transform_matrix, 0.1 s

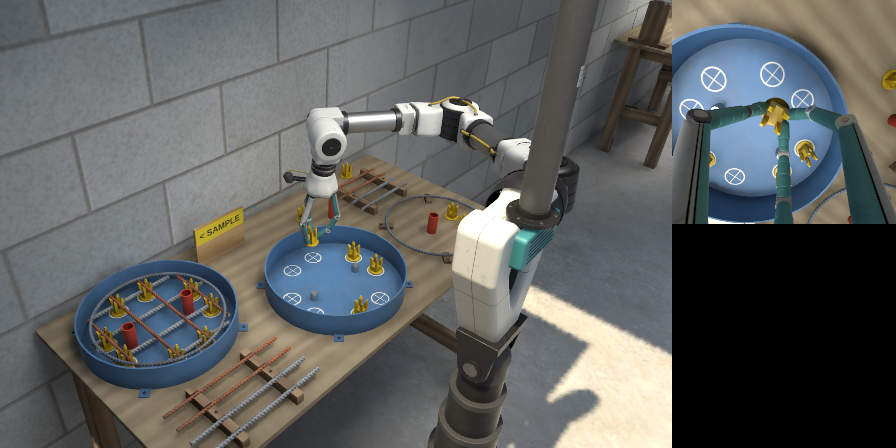R 555 -83 116, 11 2 -99, 15 -99 0, 17, tips 0 -28 200, 8 3 199, -7 4 199. Base. Camera -311 902 1073, 51 -64 -57, -76 -65 4
matrix: 0.983 0.151 0.110 0.555 0.149 -0.989 0.020 -0.083 0.111 -0.004 -0.994 0.116; gripper: 0.017; thumb: 0.000 -0.028 0.200; index: 0.008 0.003 0.199; middle: -0.007 0.004 0.199
base: 0.000 0.000 0.000

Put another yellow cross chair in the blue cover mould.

matrix: 0.992 0.012 0.124 0.581 0.012 -1.000 0.004 -0.057 0.124 -0.002 -0.992 0.071; gripper: 0.003; thumb: 0.000 -0.015 0.198; index: 0.004 -0.004 0.197; middle: -0.004 -0.004 0.197
